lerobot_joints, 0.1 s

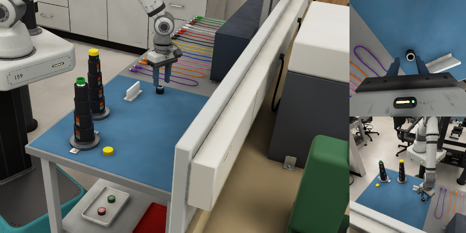R joints -44 44 102 0 34 48, 452 376 45, 0 0 -100, -7 -100 0, 44. Torso joints 544. Base. Camera 1400 -607 732, -56 64 -52, 72 69 6
{"j1.pos": -43.8, "j2.pos": 43.8, "j3.pos": 102.2, "j4.pos": -0.2, "j5.pos": 33.7, "j6.pos": 48.0, "grip.pos": 40, "t1.pos": 543.6, "forward.pos": 0.0, "left.pos": 0.0, "turn_left.pos": 0.0}

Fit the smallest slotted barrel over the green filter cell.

{"j1.pos": -43.6, "j2.pos": 44.0, "j3.pos": 102.4, "j4.pos": -0.2, "j5.pos": 33.4, "j6.pos": 47.8, "grip.pos": 40, "t1.pos": 543.5, "forward.pos": -0.1, "left.pos": 0.0, "turn_left.pos": 0.0}
